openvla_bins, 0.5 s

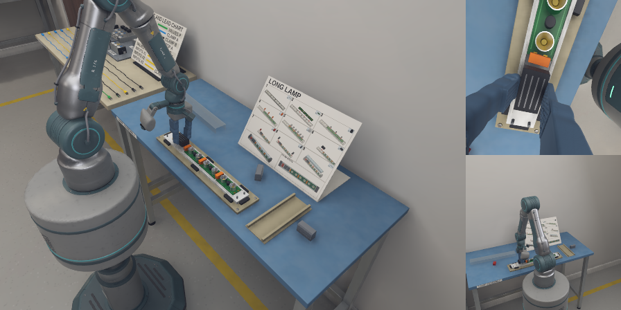R -219 -60 1315, -7 80 60, -77 34 -54, 35. Base. Camera 853, 1 -77 -64

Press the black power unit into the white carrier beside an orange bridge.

127 141 137 128 128 128 73 128 128 128
